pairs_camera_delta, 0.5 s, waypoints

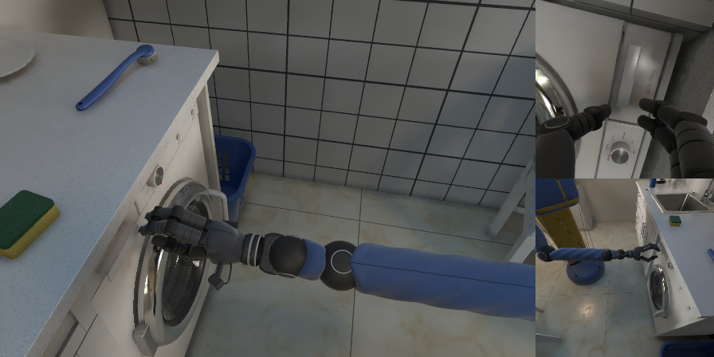R -216 107 787, -98 -15 15, -3 -60 -80, 43, tips 0 -33 176, 15 32 178, -15 32 177. Camera 1389, 0 -71 -71

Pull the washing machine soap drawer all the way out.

position x=-51 y=+40 z=-28 rotation rx=-8.1 ry=-1.4 rz=+1.3 grip=-11 thumb thumb_x=+0 thumb_y=+8 thumb_z=-1 index index_x=+0 index_y=-7 index_z=-1 middle middle_x=+0 middle_y=-6 middle_z=-1
